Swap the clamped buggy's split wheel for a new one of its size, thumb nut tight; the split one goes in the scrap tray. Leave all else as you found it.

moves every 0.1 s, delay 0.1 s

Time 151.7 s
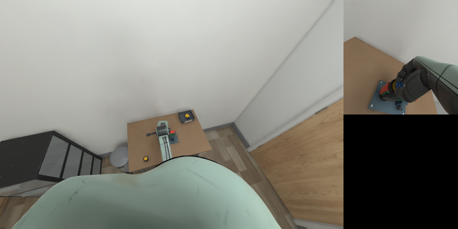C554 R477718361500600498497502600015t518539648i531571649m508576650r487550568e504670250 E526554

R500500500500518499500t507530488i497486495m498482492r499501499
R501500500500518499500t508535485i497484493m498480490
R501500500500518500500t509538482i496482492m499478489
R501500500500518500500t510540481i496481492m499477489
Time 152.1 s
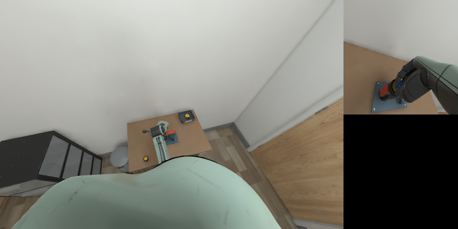C554 R477718361499600498524502597015t517539648i532571649m507576650r486552567e503670251 E526554

R501500500499518500500m499477489
R501500500499518500500
R502500501500519499500
R502500501499519499500
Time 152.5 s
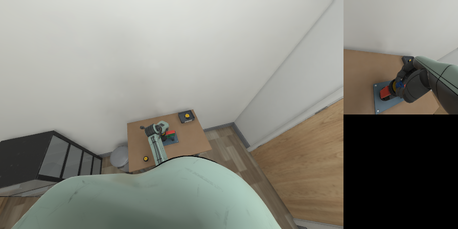C554 R477718362499600499549502587015t515540648i532570649m508576650r486552567e501670255 E526554

R501499500499518500500t514540481
R502500500499519500500
R503500499500519500500t516540481i495484493m498474488
R503499498499516500500t508538482i496486494
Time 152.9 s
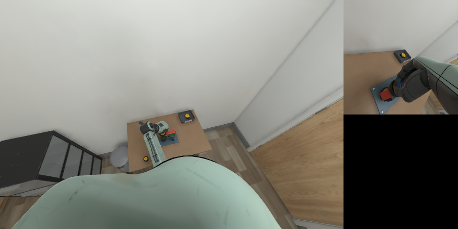C554 R477718362498600499568502573012t521541647i532567648m509578650r486552567e497669260 E526554

R504499497499509500500
hold
Ri497489495m498472487
hold
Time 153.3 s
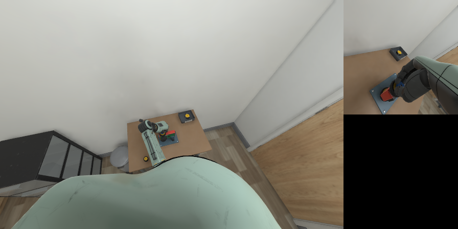C554 R477718362498600499578502563012t520541647i531565648m509578651r486552567e496668263 E526554

R501499499500500500500
hold
Rm492472486
hold
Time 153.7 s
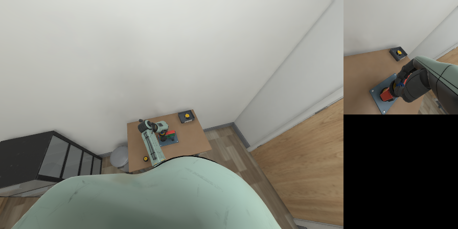C554 R476718362498600499577502563012t521541648i531565648m514578651r486552567e495668264 E526554

R501500499500500500500
Rt499530485i497487495m504475489
Rt499529485
Rt498528485i497487494
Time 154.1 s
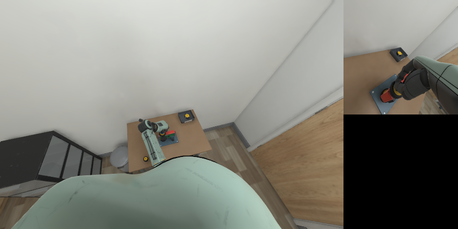C554 R476718363498600500577502564000t527551645i530564648m504576651r486552567e495668264 E526554

Rt498529484i497486494m501474488
hold
Rt498520489i499491496m498481492
Rt499504497i500500499m495493498
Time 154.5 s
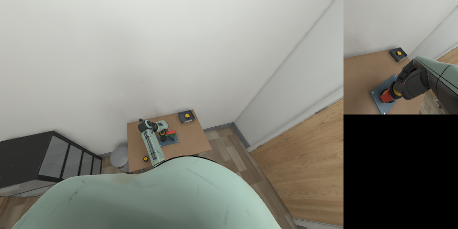C554 R476717363498600501577501563000t527550645i529563648m514575651r486552567e495668264 E526554

Rt500497499i501504501m496500500
Rt500496500i500505501m499501500
R500503496m499500499
Rm499500499
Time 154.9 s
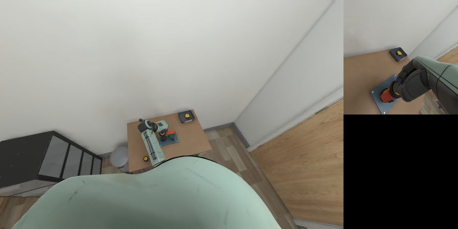C554 R476718363498600500577501563006t527547644i530566648m510579652r486552567e495668264 E526554

Rt500497500i500504500m498501499
Rt497490502i500511501m498504498r500498504
Rt495485503i501518502m498507498r500499506
Rt494486503i501520502m499508499r500500508
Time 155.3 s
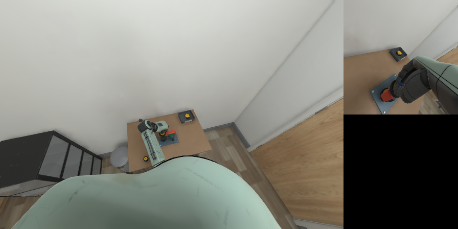C554 R476718363498600500578501563018t526540646i530574648m508582650r486550569e495668264 E526554

Rt496491502i501510501m500503500r501499507
Rt497496501i500501500m501499500r501499506
R500498500t498495500i500500501m501500500r501498504
R501489499499501500500t499493500i500503500m501504500
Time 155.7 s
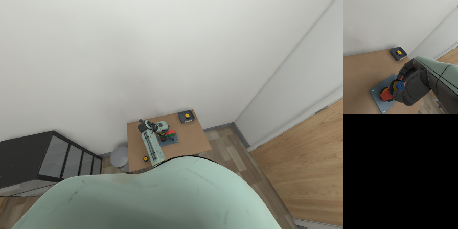C554 R476718362498600499577502563038t520529648i531586650m508586650r487549578e495668264 E526554

R503479497501501500500t500490500i500508500m500508500
R503469496506496500500t500489500i500510499m500510500r500500501
R502464495510492500500t500491500i500509500m500508500
R501464494513491500500i500505500m500505500
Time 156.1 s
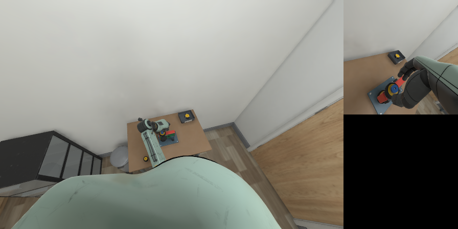C554 R477707361498600505575498566059t520518648i531595650m508595650r487548579e496669261 E526554

R502467492514490501500
R503469491513490501500
R503471490512492500500
R503475491510494500500
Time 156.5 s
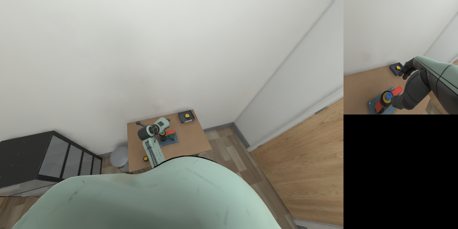C554 R478693359495597524565485574065t519514648i531598650m508598650r487548580e502670250 E526554

R502482492506496500500
R501491496503498500500
hold
hold
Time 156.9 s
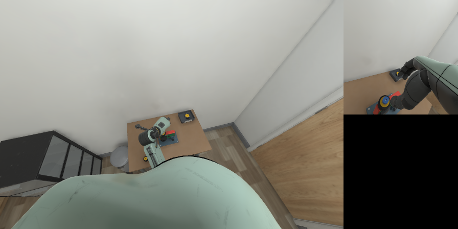C554 R479686356493595532561479576065t519514648i531598650m508598650r487548580e506671243 E526554

hold
hold
hold
hold
hold
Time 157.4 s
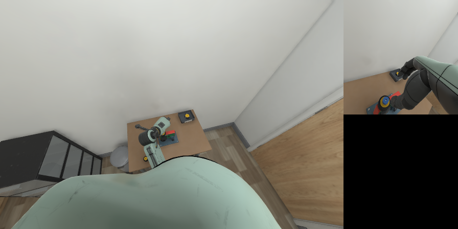C554 R479686357493595532561479576065t519514648i531598650m508598650r487548580e506671243 E526554

hold
hold
hold
hold
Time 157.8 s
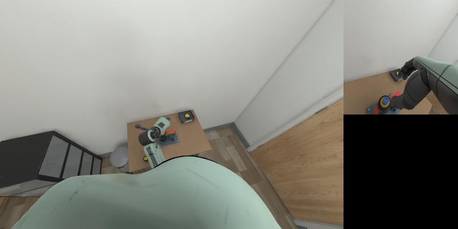C554 R479686356493595532561479576065t519514648i531598650m508598650r487548580e506671242 E526554

hold
hold
hold
hold
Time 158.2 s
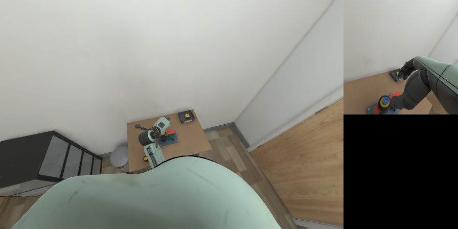C554 R479686357493595532561479576065t519514648i531598650m508598650r487548580e506671243 E526554

done
